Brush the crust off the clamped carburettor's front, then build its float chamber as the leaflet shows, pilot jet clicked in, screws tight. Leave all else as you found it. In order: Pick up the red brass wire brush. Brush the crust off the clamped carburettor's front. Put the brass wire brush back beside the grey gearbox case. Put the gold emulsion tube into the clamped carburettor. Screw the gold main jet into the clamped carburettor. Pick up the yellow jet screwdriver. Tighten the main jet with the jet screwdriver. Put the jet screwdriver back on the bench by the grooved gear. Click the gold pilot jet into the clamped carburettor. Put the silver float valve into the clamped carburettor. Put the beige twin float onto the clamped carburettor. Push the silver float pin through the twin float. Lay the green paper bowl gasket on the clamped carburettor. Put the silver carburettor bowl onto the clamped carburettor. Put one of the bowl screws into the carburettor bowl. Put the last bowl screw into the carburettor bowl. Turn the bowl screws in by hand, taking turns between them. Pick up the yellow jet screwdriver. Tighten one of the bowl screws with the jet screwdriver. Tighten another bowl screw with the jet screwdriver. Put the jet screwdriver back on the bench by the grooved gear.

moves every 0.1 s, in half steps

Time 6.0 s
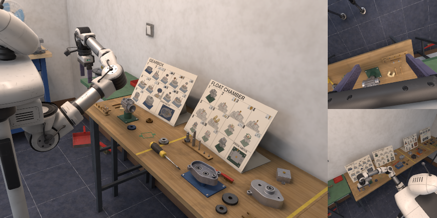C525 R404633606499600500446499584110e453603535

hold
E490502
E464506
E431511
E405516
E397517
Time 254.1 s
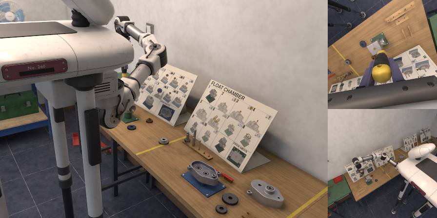C525 R453620621506599489465512593031e496582552

hold
hold
R499500501
R496500499
R494500497
R494502497
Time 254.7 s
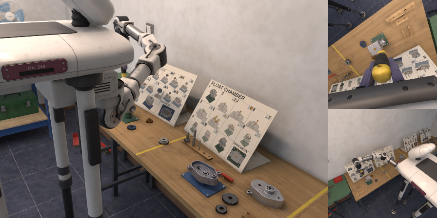C525 R452620620507599489465512593031e495582552

R494502497
R494502497
R493502499
hold
R496500499499496504500
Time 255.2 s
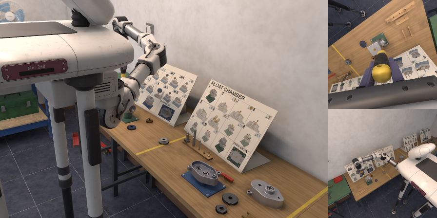C525 R451620620508599490465513593031e495582552

R496500499499484504500
R496502499499472504500
R496502499499466504500
R496502499499474504500
R501502499500498503500
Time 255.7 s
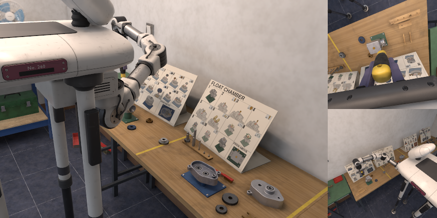C525 R451620620509599491446512583031e495583552

R506502497502522504500
R510502495504534504500
R510500492506536505500
R509500490509536505500
R508502488510534504500
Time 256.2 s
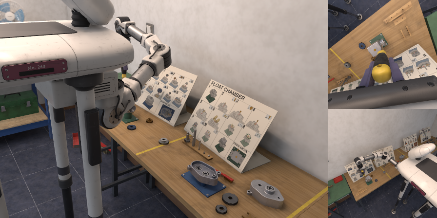C525 R453620618504600495471506596031e500582549

R506502484513532504500
R505502486511528502500
R502502491507518501500
hold
hold
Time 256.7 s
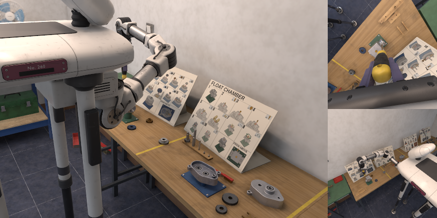C525 R454620616502600500487500599031e505581545

hold
hold
R501504501501510501500
R501504499501526501500
R501506499500538500500
R500506500500542500500
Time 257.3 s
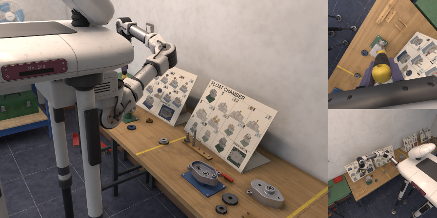C525 R454620615502600500502500600031e506580544

R500506500500542500500
R500508500500542500500
R500508500500542500500
R500508500500544500500
R500506500500544500500
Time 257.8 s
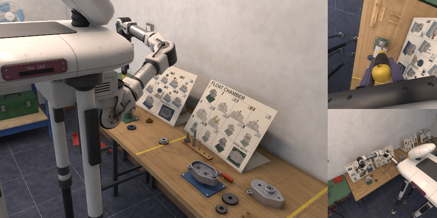C525 R454620615502600499541500591031e505578543

R501506501500542500500
R501508501500542500500
R500508500500542500500
R500508500500542500500
R500506500500542500500
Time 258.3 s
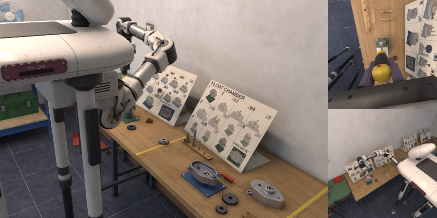C525 R453620614501600498571501570031e505576542

R500508500500542500500
R500508500500542500500
R500506500500542500500
R500508500500542500500
R500508500500542500500
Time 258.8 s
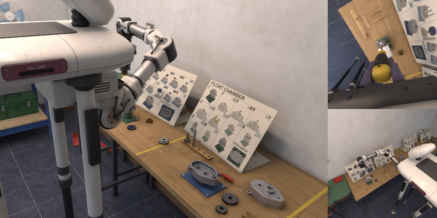C525 R453620614500600498590501544031e504573541

R500508500500542500500
R500508500499544499500
R500506500499544499500
R500506500499542499500
R500508500500542500500
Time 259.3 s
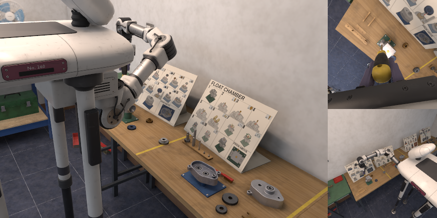C525 R453620614499600498600501505031e503571540

R500508500500542500500
R500508500499542499500
R501506501499542499500
R501508501499542499500
R501508501499542499500
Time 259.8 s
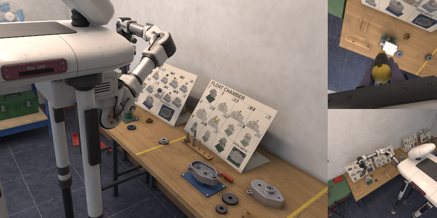C525 R452620614498600499595501469031e502568539

R500508500499542499500
R500506500499544499500
R500508500499544499500
R501508501497542500500
R501508501497542500500
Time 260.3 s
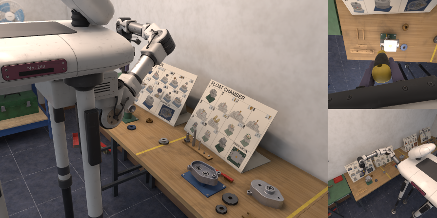C525 R452620614497600499580502439031e501565538

R500508500499542499500
R500508500499542499500
R500508500499542499500
R501508501497542500500
R501506501497542500500
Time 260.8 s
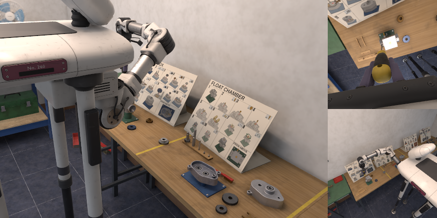C525 R451620615497600500553502415031e500564537

R501508501497544500500
R500508500499544499500
R500506500499542499500
R501506501497532500500
hold
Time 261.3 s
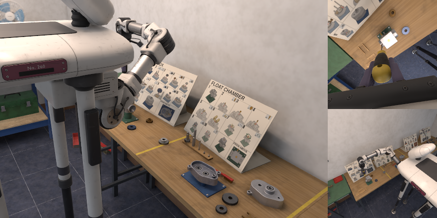C525 R451620615497600501522502402031e501564537

hold
hold
R501506499499506499500
R501508499499520499500
R501508499497534500500
R501508501497542500500
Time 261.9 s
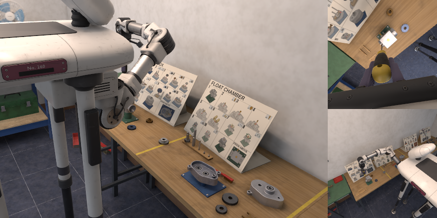C525 R451620615497600502509502400031e501564537

R501506501497544500500
R500506500497544500500
R500508500499544499500
R500508500499544499500
R501506501497546500500
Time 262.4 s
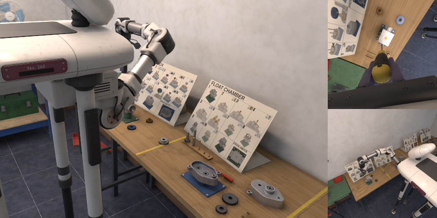C525 R451620615498600503473502404031e500564537

R501506501497546500500
R501508501497546500500
R500508500497546500500
R500508500497542500500
R501508499497526500500
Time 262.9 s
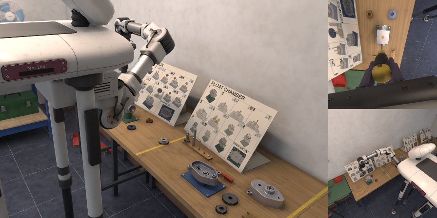C525 R451620616499600503441502419031e500564537

hold
hold
R501496501497486500500e509522511
R501492501496466502500e518546522
R503490503494446500500e521564530
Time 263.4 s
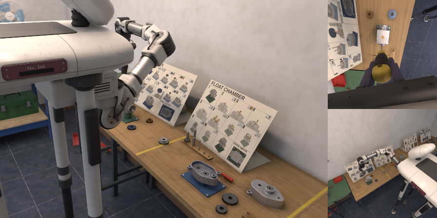C525 R451619616499600502447501415031e502568539

R506494503497432500500e515554528
R504496504497426500500
R503498503499424501500
R502498504499424501500
R504498504499424501500
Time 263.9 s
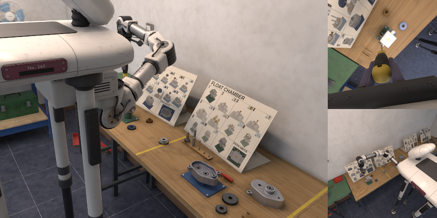C525 R452619617497600499507499400031e504578544

R503498503499426501500
R503500503499426501500
R503500503497424503500
R504500504499424504500
R503500503499424504500
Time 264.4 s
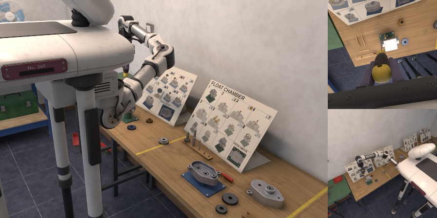C525 R453618618497600496566499425031e504582547

R503498503499426504500
R503498503499424504500
R504500504500424506500
R504500504499424507500
R503500503499426507500
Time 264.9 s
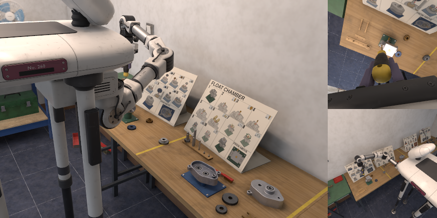C525 R454618618496600493598503481031e503586549

R502500504499426507500
R503500503499424507500e493494502
R504500504499424507500
R504498504500424508500
R503500503500426508500
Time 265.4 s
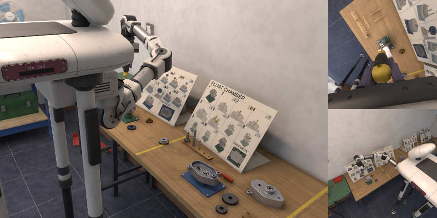C525 R455618619495599490589509545031e501587550

R503502503500428508500e496498502
R503500503500434508500
R503498503499444507500
R501500501499466504500
hold
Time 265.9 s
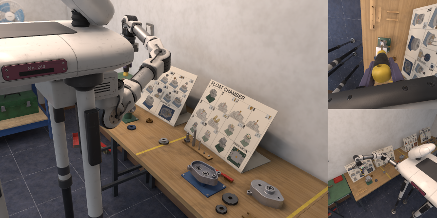C525 R456618620495599487555513583031e500587551

hold
hold
R501500499501498501500
R503502494
R505504491501496501500
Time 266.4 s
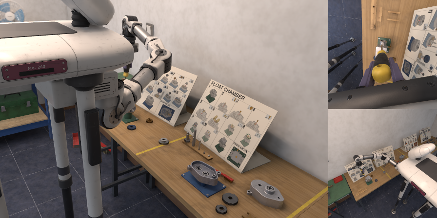C525 R456619619495599488553513584031e501587551

R504506493503496500500
R504508496
R501508499
R500510500
R500500500
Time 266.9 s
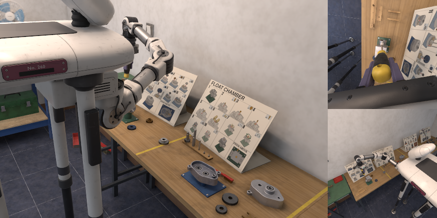C525 R457620618495599489552512585031e503588550

hold
hold
hold
hold
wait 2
R497500500
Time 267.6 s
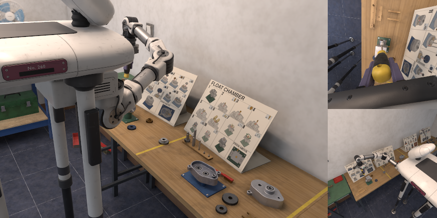C525 R457620618495599489552512585031e503588550

R496502502
R494502503
R493502505
R493502505500500503500
R492502503
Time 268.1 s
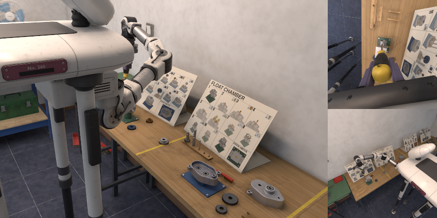C525 R456620619496599488552512585031e501588551

hold
hold
R497502503502490504500
R496502504502476504500
R496502504500468503500
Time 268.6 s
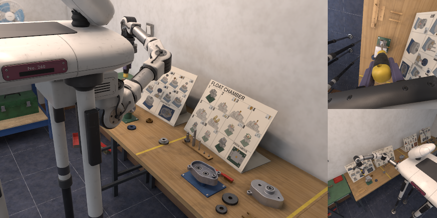C525 R455620619497599488545512588031e501588551

R494502503500466503500
R497502500503484503500
R500502494503510503500
R501500493504530501500
R501500490506536500500
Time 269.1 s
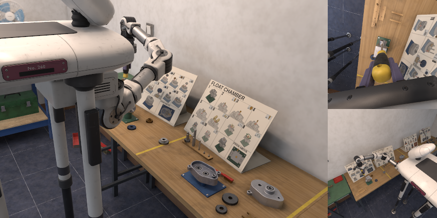C525 R455620618497599490544510589031e502588551

R498500487507536498500
R496500486508534497500
R491500486508532494500
R488500486510532492500
R491502489507524493500
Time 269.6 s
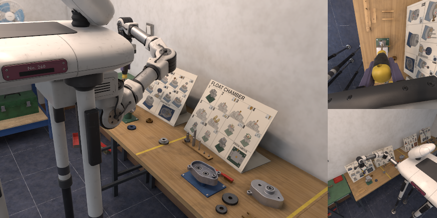C525 R454620615501600498567501574031e506585547

hold
hold
hold
R500502500500508500500
R500504500500522500500
R500506500500536500500
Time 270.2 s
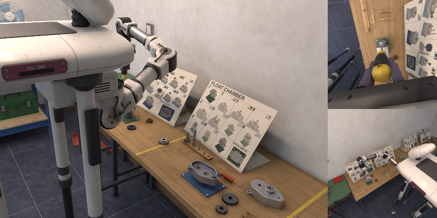C525 R453620614501600499570500571031e506584546

R500506500500544500500
R500506500500546500500
R500508500500548500500
R500508500500548500500
R500508500500548500500
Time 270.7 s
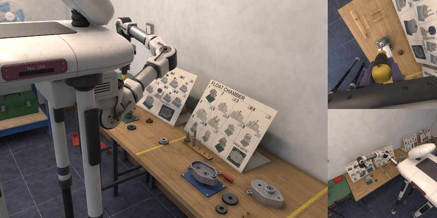C525 R453620614500600499592500540031e506582545

R500506500500544500500
R500508500499534499500
R500508500499526499500
R501508501497520500500
R501508501499520501500
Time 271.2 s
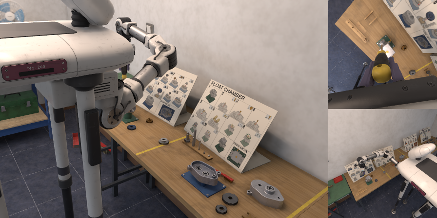C525 R452620614500600499598500517031e506581544

R501508501500520500500
R500508500500520500500
R500508500499520499500
R501508501499520499500
R501508501499520499500
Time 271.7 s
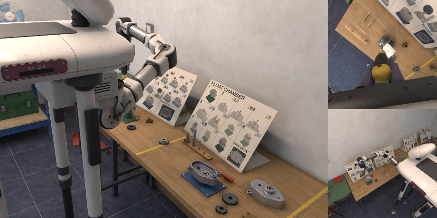C525 R452620614500600499600500506031e506580544

R501508501500522500500
R501500501500498500500
R501500501
hold
hold
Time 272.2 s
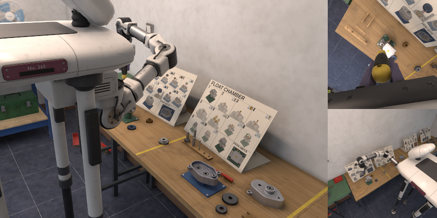C525 R452620614500600498600500504031e506580544

hold
R499470501
R499444501500496500500
R504440493503474500500
R513460482504450501500
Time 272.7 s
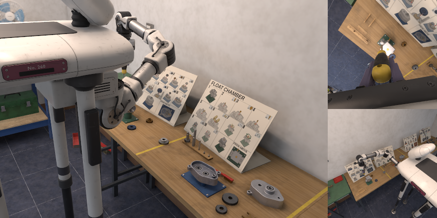C525 R452613614500600498600500506031e504577544

R522478476504434501500
R524490473504426501500
R523496472506422500500
R521498471507422498500
R521500471506422497500
